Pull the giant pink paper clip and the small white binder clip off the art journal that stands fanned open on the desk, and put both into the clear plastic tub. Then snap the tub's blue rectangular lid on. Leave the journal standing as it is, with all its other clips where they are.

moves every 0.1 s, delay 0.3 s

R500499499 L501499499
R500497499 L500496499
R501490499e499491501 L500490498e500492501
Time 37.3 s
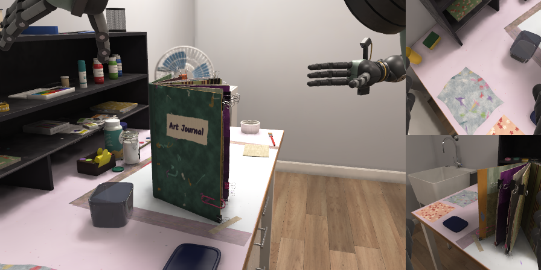C516 R584534496410506457457497590126t500425645i523574647m500574647r477574647e702543473 L441507404450573547584527547126t500576645i523426647m500426647r477426647e528413402

R501483499e500482500 L500483498e498483501
R501482498e499480500 L501482498e498481501
R501487498e499486501 L501487499e498487501
hold
R500498500
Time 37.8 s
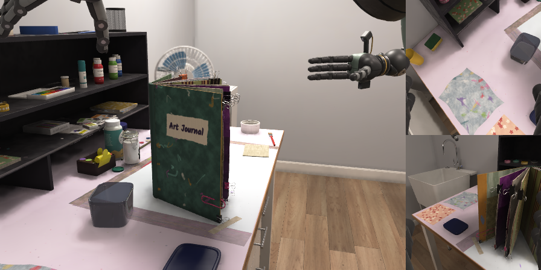C516 R584529496410506457457497590126t500425645i523574647m500574647r477574647e702539473 L441501404450573547584528547126t500576645i523426647m500426647r477426647e528409402

hold
hold
hold
hold
Li500495498r500495498
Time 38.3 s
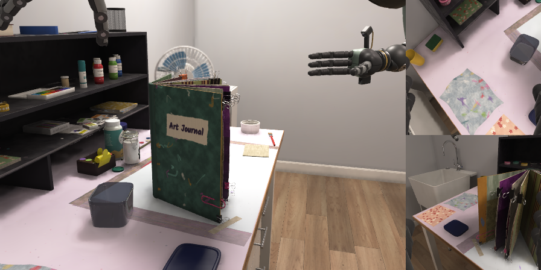C516 R584526496410506457457497590126t500425645i523574647m500574647r477574647e702535473 L441499404450573547584527547126t500576645i523426647m500426647r477426647e528405402

Li500485492r500485492
Li500481490r500481490
Li500478486r500478486
hold
Li500490492r500490492
hold
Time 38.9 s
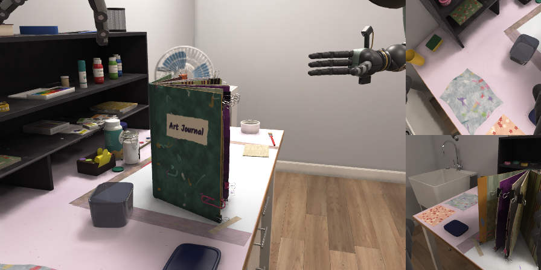C516 R584526496410506457457497590126t500425645i523574647m500574647r477574647e702535473 L441499404450573547584527547126t500576645i523414641m500426647r477414641e528405402

hold
hold
Ri500506498r500506498
Ri500516492r500516492
Ri500516491r500516491
Ri500523485r500523485
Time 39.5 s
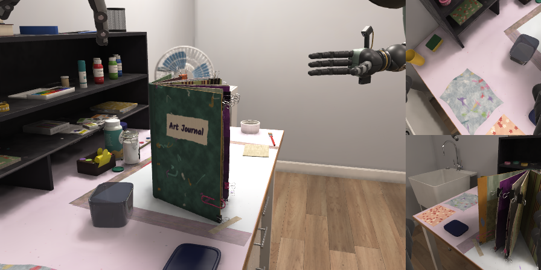C516 R584526496410506457457497590126t500425645i523574647m500574647r477574647e702535473 L441499404450573547584527547126t500576645i523398629m500426647r477398629e528405402

Ri500516489r500516489
Ri500512491r500512491
Ri500504496r500504496
hold
hold
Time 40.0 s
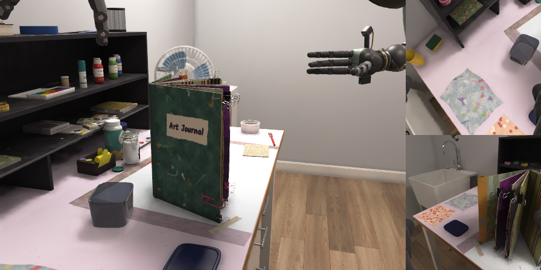C516 R584526496410506457457497590126t500424645i523599633m500574647r477599633e702535473 L441499404450573547584527547126t500576645i523398629m500426647r477398629e528405402

hold
L500501499
L499502499499499500500
L498503499499499499500
L498504501498499499500e497507511
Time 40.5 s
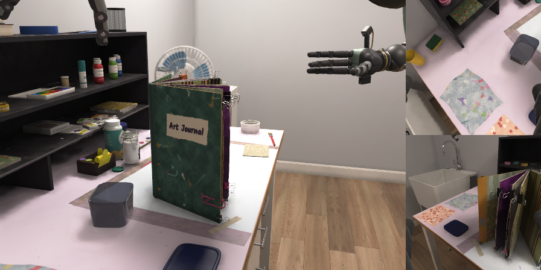C516 R584526496410506457457497590126t500424645i523602629m500574647r477602629e702535473 L441499404450573547584527547126t500576645i523398629m500426647r477398629e528405402

L498507501498499499500e497510516
L498508501497498498500e497511516
L497509501497498498500e497512516
L496510502497498498500e497513518
L496512503496497498500e497516520
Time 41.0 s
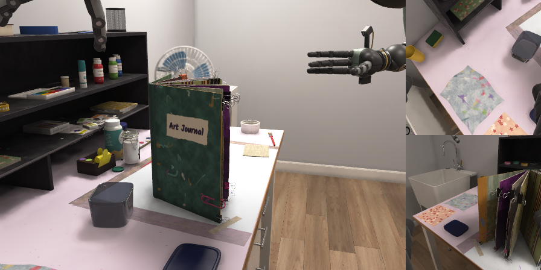C516 R584526496410506457457497590126t500424645i523602629m500574647r477602629e702535473 L439502404450575544584527548126t500576645i523398629m500426647r477398629e527408406

L496514504496497498500e498518522
L497516504496497498500e497520522
L497518505495497497500e497523524
L497520505495497497500e497526525
L497524505495497497500e497529525
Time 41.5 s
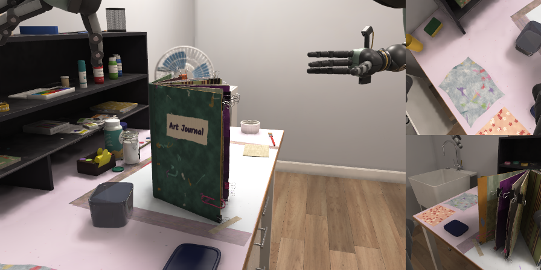C516 R584526496410506457457497590126t500424645i523602629m500574647r477602629e702535473 L437508406452580537582527550126t500576645i523398629m500426647r477398629e525416416

L498526506495497497500e498530524
L499528507494497497500e500533525
L501531507494496496500e501536525
L503535507494496496500e501539523
L504538506494497496500e502542522
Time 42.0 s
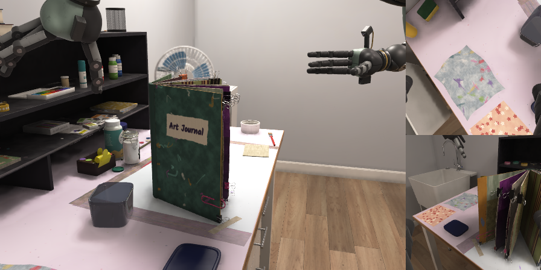C516 R584526496410506457457497590126t500424645i523602629m500574647r477602629e702535473 L435521410455585526581527552126t500576645i523398629m500426647r477398629e524430428

L506541506494497496500e504545520
L509545505494496495500e505547518
L512549504494496495500e507548516
L515551502494497495500e508550513
L519555499493497494500e509552510
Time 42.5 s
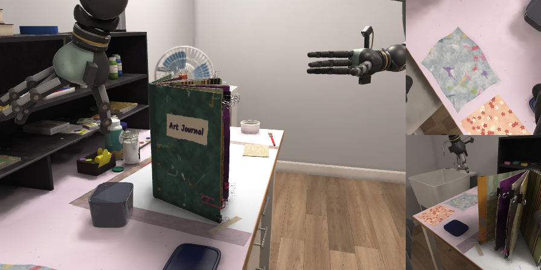C516 R584526496410506457457497590126t500424645i523602629m500574647r477602629e702535473 L437541414461591513580527554126t500576645i523398629m500426647r477398629e525451440

Re498499502 L523558497493496493500e512553507
L525558494494495494500e514553504
L524556488495493496500e515554500
L513544482499488500500e513552496
L495526478504483507500e509551491
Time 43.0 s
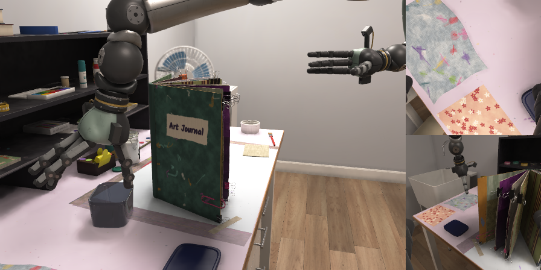C516 R584526496410506457457497590126t500424645i523602629m500574647r477602629e702535473 L448574415472596497579524557126t500576645i523398629m500426647r477398629e529479447

L474505478510479514500e506548488
L463487482515478518500e503545484
L461476489519480518500e503542482
L466471498521483516500e504541480
L472470507523486514500e507541478
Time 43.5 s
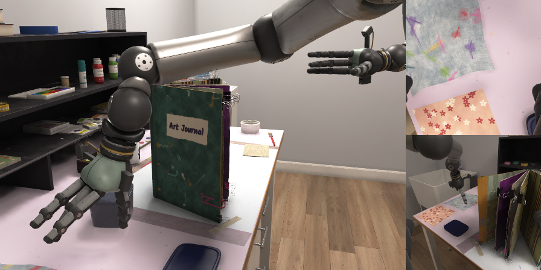C516 R584526496410506457457497590126t500424645i523602629m500574647r477602629e702535473 L445589405464593495556526579126t500576645i523398629m500426647r477398629e535507444

L481471516524490511500e509539477
L490472524524494507500e510537475
L499475529524497503500e511536473
L508479530522499499500e512536470
L513486523517501497500e513535467
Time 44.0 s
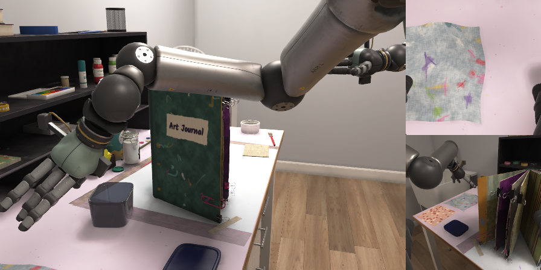C516 R584526496410506457457497590126t500424645i523602629m500574647r477602629e702535473 L430575408442580515529503596126t500576645i523398629m500426647r477398629e538529433

L513492510e515531466
L508497495500501501500e515528465
L502498484494501505500e514525464
L498498480491501507500e514523463
L497496481490501509500e514519462
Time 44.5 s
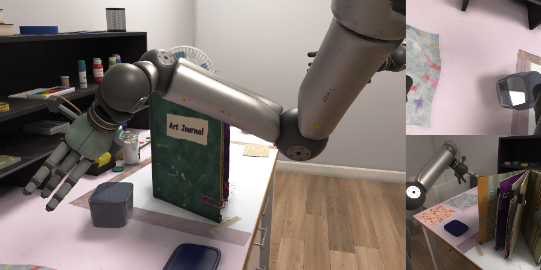C516 R584526496410506457457497590126t500424645i523602629m500574647r477602629e702535473 L435566422442572538527473592126t500576645i523398629m500426647r477398629e544548415

L499496487491502509500e515516463
L503497494493504508500e515513464
L508499499494505508500e515511463
L513501504494506507500e515508463
L516503508496508505500e514505464
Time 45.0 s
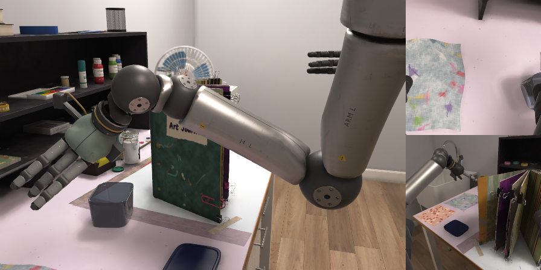C516 R584526496410506457457497590126t500424645i523602629m500574647r477602629e702535473 L435566414434570528532493594126t500576645i523398629m500426647r477398629e551561392

L519506510497509504500e514503467
L523509511497509503500e514502468
L526510512498509501500e512500470
L528512512499509500500e512499472
L529514511499509499500e511498473
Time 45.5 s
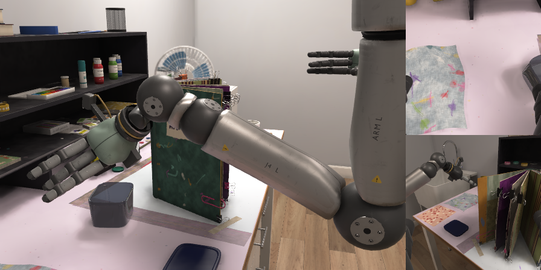C516 R584526496410506457457497590126t500424645i523602629m500574647r477602629e702535473 L443568417431566530545506589126t500576645i523398629m500426647r477398629e559566370

L530514509499509498500e510496475
L530514508499508497500e510495478
L530515507499508497500e509495480
L529514505499507497500e508496481
L528513504500506496500e507496483
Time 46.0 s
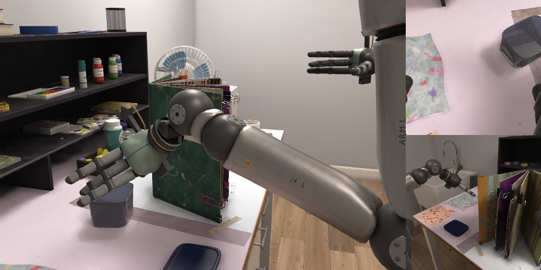C516 R584526496410506457457497590126t500424645i523602629m500574647r477602629e702535473 L457575423436567538557509581126t500576645i523398629m500426647r477398629e565565352

L525511503500506496500e505496486
L522510502499505497500e505496488
L519509501499504497500e504497490
L516507500500503497500e503497493
L512505499500503498500e503498495
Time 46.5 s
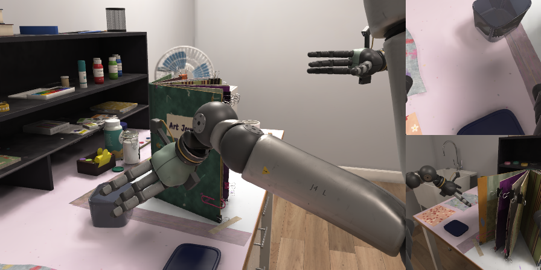C516 R584526496410506457457497590126t500424645i523602629m500574647r477602629e702535473 L474583426446572544568506573126t500576645i523398629m500426647r477398629e569562341

L508504499500502499500e502499497
L505502499500501499500e500500498
hold
hold
hold
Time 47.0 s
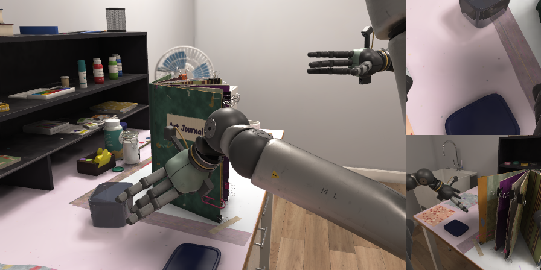C516 R584526496410506457457497590126t500424645i523602629m500574647r477602629e702535473 L481586427451574546572504570126t500576645i523398629m500426647r477398629e571560337

hold
hold
L499499498
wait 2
R489497499501502499500t500501500 L505501502t500499500m500501500
R476495500502505497500t500504500m500496500 L510502505501499501500t500496500m500504500
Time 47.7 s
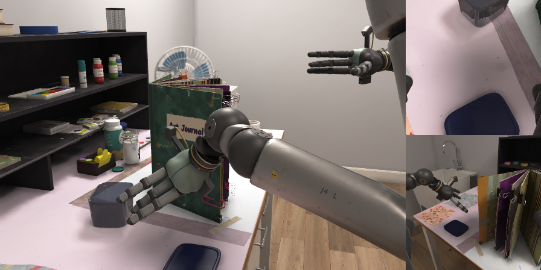C516 R584526496410506457457497590126t500424645i523602629m500574647r477602629e702535473 L481586427451574546572504569126t500576645i523398629m500426647r477398629e571560337

R463492501503508495500t500507500m500493500 L512503506t500493500m500508500
R454490502504510494500t500510500m500490500 L513504506501499501500t500490500m500510500
R449490502505511493500t500511500m500490500 L516505508502499501500t500489500m500510500
R447490502505512493500t500509500m500489500 L521507510502498501500t500491500m500510500e501498496
R446491502505512493500t500508499m500489499 L523508511501498502500t500492500m500511500e504500502
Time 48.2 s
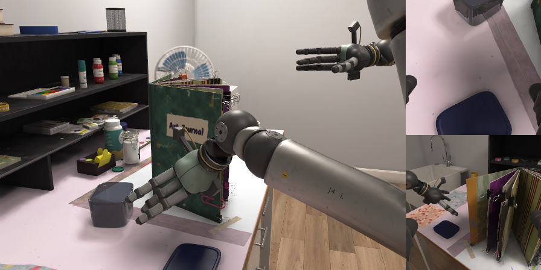C516 R572524497407512465464496593121t500430645i523602629m500568647r477602629e696537475 L485587429450573546571504570121t500570645i523398629m500432647r477398629e571559333

R446492502505512493500t500506499m500489499 L523508511501498502500t500494500m500511500e510501508
R447493503504512493500t500506500m500489500 L522507511502497502500t500494500m500511500e515501512
R446494503504512493500t500506500m500489500 L523507512t500494499m500511500
R446495502505512493500t500508500m500489500 L522507513501498501500t500493499m500511500
R446495502505512493500t500509500m500489500 L522508515502498502500t500492499m500511500
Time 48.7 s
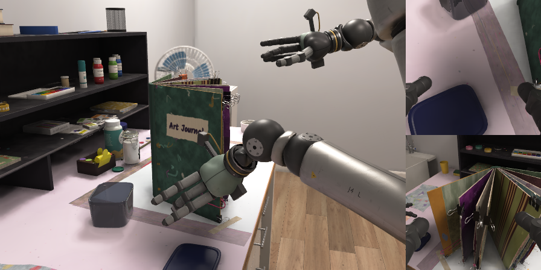C516 R542520499405527487484491598092t500442645i523602629m500552646r477602629e673538484 L497591436447571547569504572092t500558646i523398629m500448647r477398629e574558333

R447497502505512493500t500509500m500489500 L521508516502497502500t500491500m500512500
R445498502505512493500t500509500m500495500 L521508517502497502500t500491500m500512500e506502513
R446499503505512493500t500509500m500496500 L519507517502498502500t500491500m500512500e494504508
R445499502505512493500t500509500m500498500 L517507516502498502500t500491500m500511500e497504510
R445501502505512493500t500509499 L516508516503498502500t500491500m500506500e497505512
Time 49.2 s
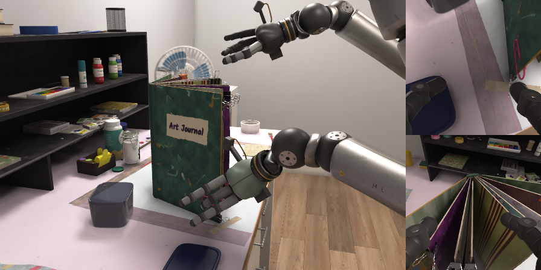C516 R512518501408539510504484599066t500452645i523602629m500536646r477602629e644533488 L509596444443567547565504575066t500548645i523398629m500465647r477398629e584558341

R447502502505512494500t500501500m500496500 L514507517503498502500t500490500m500504500e493506512
R449502502504511494500t500508499i500498502m500485497r500498502 L512505514502498502500t500489500e495504512
R455502502504510494500t500502500i500500501m500499500r500500501 L509503510t500488500e500502511
R465501502504508496500t500504500m500498500 L508503508501499500500t500497499m500505498e499502510
R478501501503506497500m500508501 L506502507501499501500t500492498i500504503m500515495r500504503e495502508
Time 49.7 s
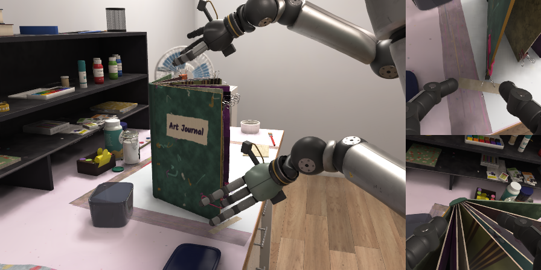C516 R483519503419548532522474594053t500461645i523602629m500532647r477602629e616520485 L517600454438563547562503578042t500536645i523398629m500476647r477398629e582560346

R490500501 L504500505t500498500i500499500m500499500r500499500e495502506
Lt500498500m500499501
Lt500498501m500492503
L501499499m500496501
hold
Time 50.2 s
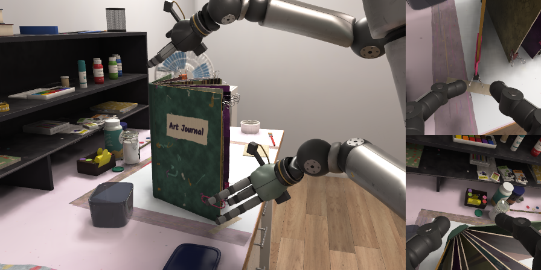C516 R468520504426552543530469590049t500465645i523602629m500532646r477602629e599507477 L520601458436561547561503579026t500527644i523399630m500483645r477399630e580561350

hold
R501499498 Lt500499500
hold
hold
hold
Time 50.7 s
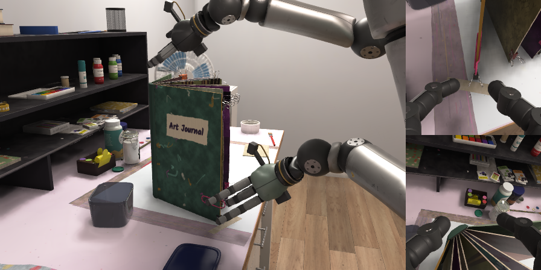C516 R469520504426552543530469590050t500465645i523602629m500533646r477602629e599507477 L520601457436561547561503579030t500525645i523397629m500477647r477397629e580561350

R501505505 L497507503t500496500m500504500
R499512511 L492514507t500497499m500504499
R497518515 L489513510t500490497i500504503m500515495r500504503
R497519514 L489509510t500498500i500501500m500502500r500501500
R499517509 L490505508t500496499i500501501m500505499r500501501
R501514503 L492502506t500490497i500503503m500512496r500503503
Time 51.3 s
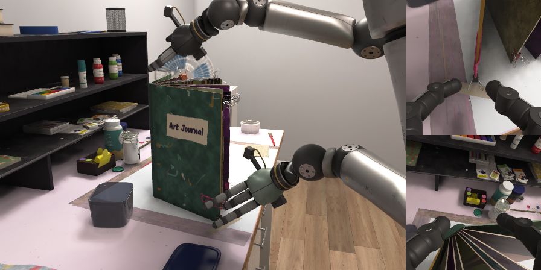C516 R468524507426552543530469590050t500465645i523602629m500533646r477602629e599507477 L517605460436561547561503579024t500522645i523397629m500481646r477397629e579562351

R502507500 L496500503t500500501i500498499m500499501r500498499
L500499501m500494502
Lt500505502
hold
hold
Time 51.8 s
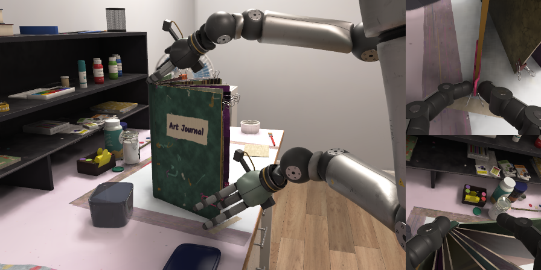C516 R467532511426552542530469590050t500466645i523602629m500533646r477602629e599509476 L513607463436561547561503579005t500514643i523400631m500492643r477400631e575563355

hold
hold
Rt500499500 L502499500
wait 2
R501499499
hold
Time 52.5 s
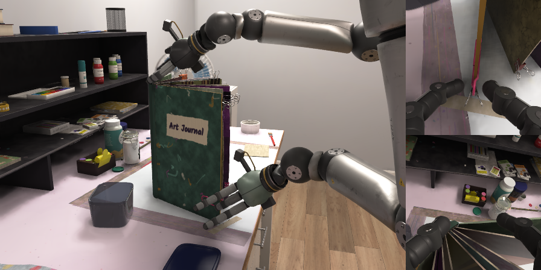C516 R467532511426552542530469590050t500465645i523602629m500533646r477602629e599509476 L513607463436561547561503579019t500519645i523397629m500483646r477397629e575563356

R501501499
R501503499
R502506499
R502508500
R502509500
R502510501
R502511501t500496501
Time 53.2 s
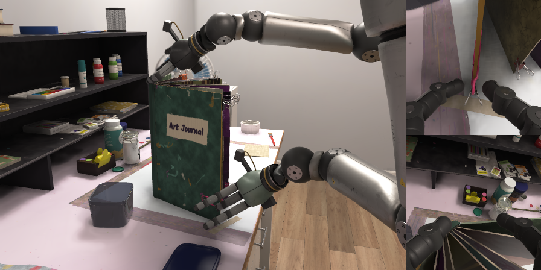C516 R467532510425551542530469590048t500467644i523602629m500533646r477602629e599509476 L513607463436561547561503579019t500519645i523397629m500483646r477397629e575563356

R502512502t500494501
R503512502t500493502
Rt500492502
Rt500491502
Rt500491502
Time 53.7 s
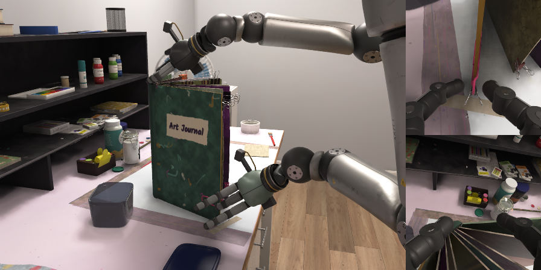C516 R466532510425550542530470591046t500469644i523602629m500533646r477602629e599510476 L513607463436561547561503579019t500519645i523397629m500483646r477397629e575563356

Rt500490502
R502513502t500490502 Lt500497500m500502500
Rt500489502 Lt500496500m500504500
Lt500496500
Rt500488501 Lt500496500m500504500
Lt500496500m500504500
Rt500488501 Lt500496500m500504500
Rt500488501 Lt500496500m500504500
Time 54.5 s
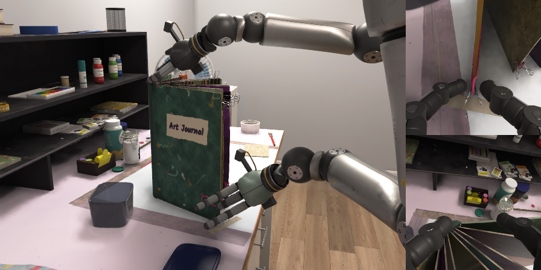C516 R467532510424550542531471591047t500468645i523602629m500533646r477602629e599510476 L513607463436561547561503579012t500516645i523397629m500486646r477397629e575563356

Rt500487502 Lt500496500m500504500
Lt500496500m500504500
L500500500t500496500m500504500
Rt500487501 Lt500496500m500504500
Lt500493497i500502501m500511495r500502501
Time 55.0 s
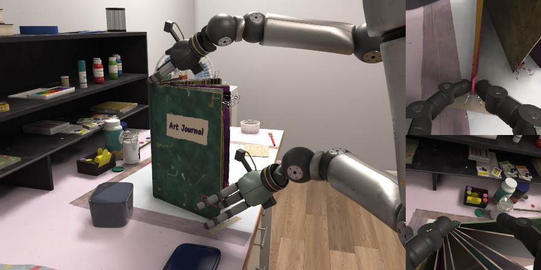C516 R467532511424550542531471591048t500467644i523602629m500533646r477602629e599510476 L513607463436561547561503579003t500511645i523397629m500491646r477397629e575563356

Rt500487501 Lt500487493i500505504m500522488r500505504
Rt500486501 Lt500482489i500506505m500528482r500506505
Lt500482489i500506505m500527482r500506505
Lt500481489i500506505m500527482r500506505
Lt500481489i500506505m500527482r500506505
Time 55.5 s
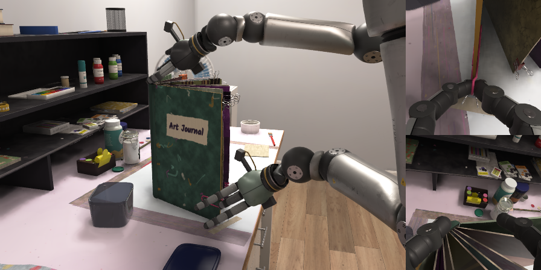C516 R467532511424550542531471591049t500466645i523602629m500533646r477602629e599510476 L513607463436561547561503579000t500507644i523400631m500495646r477400631e575563356

Li500507505r500507505
Li500507504r500507504
Li500504502r500504502
Li500504502r500504502
Li500506503r500506503
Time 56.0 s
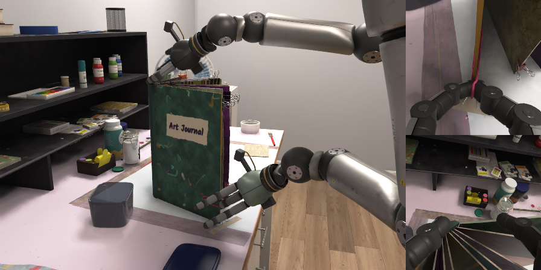C516 R467532511424550542531471591049t500466644i523602629m500533646r477602629e599510476 L513607463436561546561504580000t500505643i523409639m500497645r477409639e575563356

Rt500487502
Li500506503r500506503
Li500505502r500505502
hold
Rt500488501
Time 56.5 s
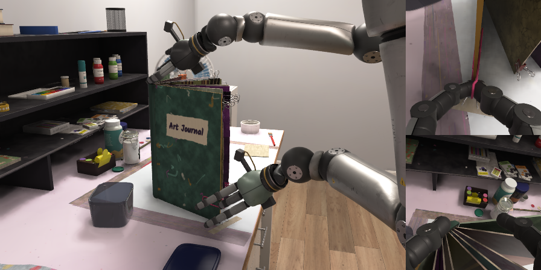C516 R467532511424550542531471591050t500466645i523602629m500533646r477602629e599510476 L513607463435561546560504580000t500505643i523418643m500497645r477418643e575563356

hold
hold
hold
Lt500484491i500501501m500524485r500501501
Lt500488494m500518490
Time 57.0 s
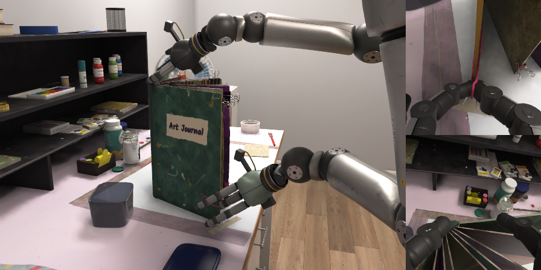C516 R467532511424550542531471591049t500466645i523602629m500533646r477602629e599510476 L513607463435561546560504580000t500505643i523422645m500497645r477422645e575563356

Lt500491496m500514493
Rt500488501 L502499499t500493497m500511495
L502499498t500495498m500508496
L502500498t500496498m500507496
L503500497m500506497
L503500497t500497499i500499499m500505498r500499499
L503500497i500498499m500504498r500498499
L503500497t500498499i500496498m500502499r500496498
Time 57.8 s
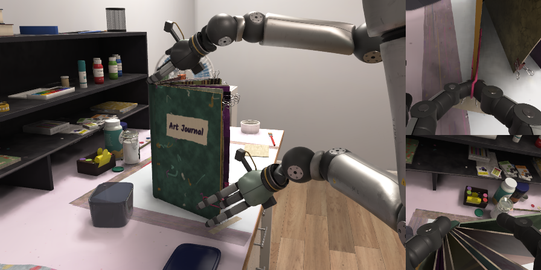C516 R467532511424550542531471591049t500466645i523602629m500533646r477602629e599510476 L513607463436561546561503579000t500506644i523423646m500496645r477423646e576563356

L504500496t500499500i500493497m500500501r500493497
L504500496i500492496r500492496
L504500496i500492496m500502499r500492496
L504500496t500498499i500494496m500503498r500494496
L505500496
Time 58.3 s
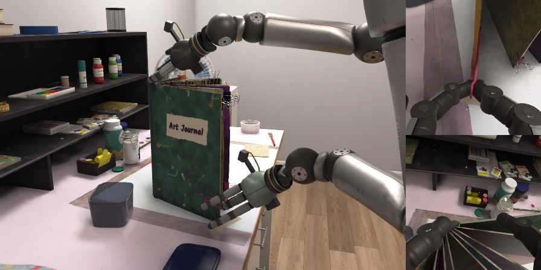C516 R467532511424550542531471591049t500466645i523602629m500533646r477602629e599510476 L515607462436561547561503579000t500506644i523419644m500497645r477419644e577563354

L505500496i500497498m500503499r500497498
L504500497
L502499498
hold
hold
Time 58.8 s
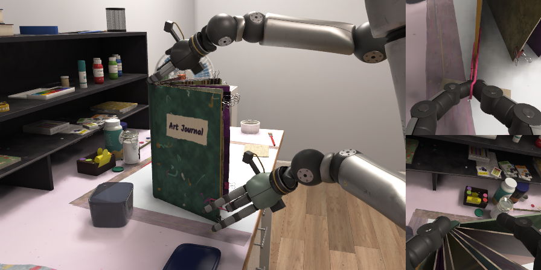C516 R467532511424550542531471591049t500466644i523602629m500533646r477602629e599510476 L518607459436561547561503579000t500506644i523410639m500497646r477410639e578562352

hold
hold
hold
L499501500
hold
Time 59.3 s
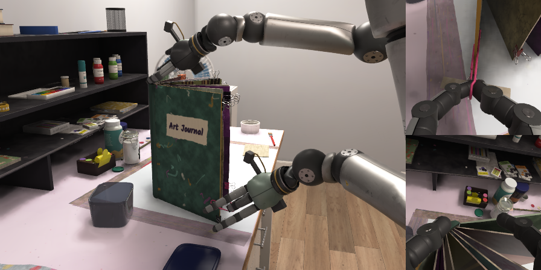C516 R467532511424550542531471591049t500466644i523602629m500533646r477602629e599510476 L518607459436561547561503579000t500506644i523409638m500497646r477409638e579562352

Lt500498500
L499500500
Rt500488501
L501500499t500497499m500504498
L507500493499500498500t500495498i500504502m500507497r500504502
L515499486497500496500i500506504m500508496r500506504e508496492
L521496482496500495500t500494497i500507504m500509495r500507504e507496489
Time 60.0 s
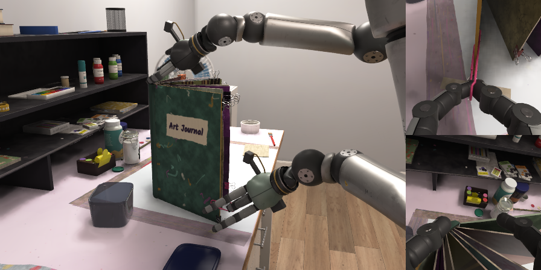C516 R467532511424550542531471591049t500466644i523602629m500533646r477602629e599510476 L518607459436561547561503579000t500505644i523409638m500498645r477409638e578562352

L523492480496500495500t500493497i500507504m500509496r500507504e501498489
Rt500489502 L521483480496500495500t500494498i500504502m500510496r500504502e505497492
L514473482496500495500t500492497i500504502m500513494r500504502e506497497
L501466487t500496498i500501500m500509496r500501500e504499503
L486465493499501499500t500497498i500496498m500508496r500496498e501502509
